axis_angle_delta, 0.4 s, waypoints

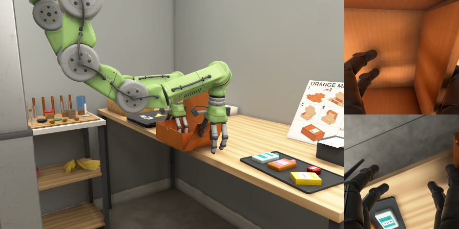R 509 -259 896, 5 14 -99, 32 94 14, 109, tips 18 -46 152, 18 79 145, -18 57 152, -18 -32 147. L 581 88 841, 1 8 -100, 5 100 8, 80, tips 18 48 147, 18 -48 146, -18 -48 147, -18 48 147. Base. Camera -162 -1004 1211, 54 82 -21, 83 -55 -1

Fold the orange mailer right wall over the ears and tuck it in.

right position: 0.1 0.0 -0.1; rotation: -0.81 0.49 -0.32 0.1; gripper: 9.4; thumb: 0.0 0.4 -0.4; index: 0.0 -0.6 0.3; middle: 0.0 -0.6 -0.1; ring: 0.0 0.2 -0.1
left position: -0.2 0.0 -1.0; rotation: 0.94 0.34 0.01 1.3; gripper: 7.9; thumb: 0.0 0.0 0.0; index: 0.0 0.1 0.1; middle: 0.0 -0.2 0.0; ring: 0.0 -0.3 0.1
base: 0.0 0.0 0.0
